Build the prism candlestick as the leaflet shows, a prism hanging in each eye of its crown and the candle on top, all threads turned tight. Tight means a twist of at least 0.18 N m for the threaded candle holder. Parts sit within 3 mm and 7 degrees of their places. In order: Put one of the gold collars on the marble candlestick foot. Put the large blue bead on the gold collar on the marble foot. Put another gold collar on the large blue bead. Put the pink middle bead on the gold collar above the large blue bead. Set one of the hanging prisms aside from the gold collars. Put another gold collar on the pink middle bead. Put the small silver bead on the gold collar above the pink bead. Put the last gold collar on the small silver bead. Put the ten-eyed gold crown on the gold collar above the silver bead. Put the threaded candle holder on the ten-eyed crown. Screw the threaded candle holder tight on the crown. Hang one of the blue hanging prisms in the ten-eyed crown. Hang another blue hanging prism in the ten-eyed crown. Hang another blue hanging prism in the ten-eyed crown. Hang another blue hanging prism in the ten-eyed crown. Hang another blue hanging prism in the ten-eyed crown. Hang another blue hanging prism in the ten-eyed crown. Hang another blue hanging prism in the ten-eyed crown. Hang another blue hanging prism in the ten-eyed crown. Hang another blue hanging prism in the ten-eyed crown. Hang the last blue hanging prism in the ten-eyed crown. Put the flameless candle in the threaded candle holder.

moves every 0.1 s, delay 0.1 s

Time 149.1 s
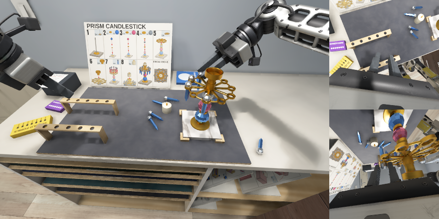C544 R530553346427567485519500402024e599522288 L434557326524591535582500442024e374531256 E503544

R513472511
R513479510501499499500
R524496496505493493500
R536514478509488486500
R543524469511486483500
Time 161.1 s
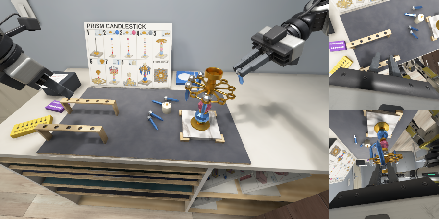C544 R553544335419555479528506404018e612519276 L434557326525591535582500442024e374531256 E503544

R469475462488504531500e522521471
R464489468490504529500e515521478
R474504480493503519500e507518490
R487514492e502512497
R496512498
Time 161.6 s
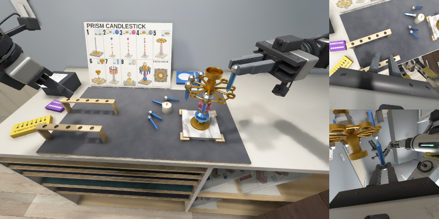C544 R538534317402505480520500402018e623528263 L434557326524591535582500442024e374531256 E503544

R499505499
R500501500500500500500
hold
hold
R499503500
R499507500
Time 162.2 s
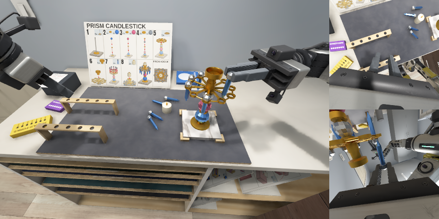C544 R537537316402504480520500402018e623529262 L434557326524591535582500442024e374531256 E503544

R500511501
R501513501
R500518500
R500523500
R500524501
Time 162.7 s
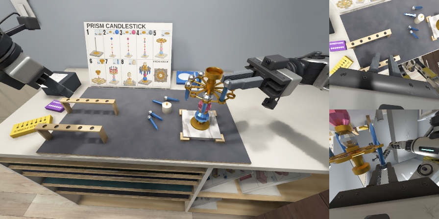C544 R537543316402504480520500402018e622532263 L434557326524590535582500442024e374531257 E503544

R500523501
R500516501
R500507501500500500510
R500502501500500500506
hold
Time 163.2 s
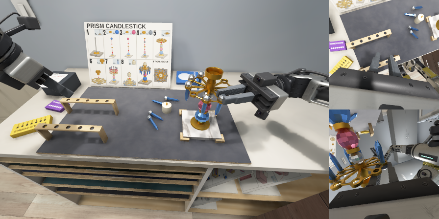C544 R537553316402503480520500402028e622535264 L434557326524591535582500442024e374531257 E503544

R500501500
hold
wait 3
R512493499
R522484497
R519478494500502498500
